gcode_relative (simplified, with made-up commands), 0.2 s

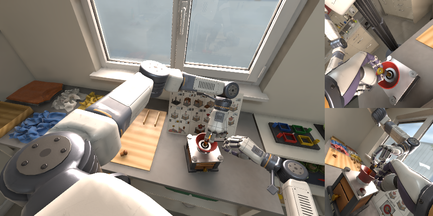R 550 65 184, 1 72 -70, 0 70 72, 2, tips 15 38 124, 21 55 126, 4 55 126, -13 56 122, -27 58 109. L 533 152 215, 0 0 -100, 92 39 0, 15, tips 17 -33 124, 25 -63 125, 5 -62 125, -10 -42 56, -22 -42 51. Base. Camera 111 55 754, 53 49 -69, 68 -74 0

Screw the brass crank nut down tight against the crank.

T1 G91 G1 X0.0 Y0.0 Z0.0 A0.0 B0.0 C0.0 S2.2
T1 M100 (ring) 0.3 1.0 0.5
T2 G91 G1 X-0.1 Y-0.4 Z0.4 A0.0 B0.0 C-0.4 S0.1
T2 M100 (thumb) 0.4 -3.1 -2.4
T2 M100 (index) -0.1 1.7 -0.6
T2 M100 (middle) 0.1 1.6 -1.0
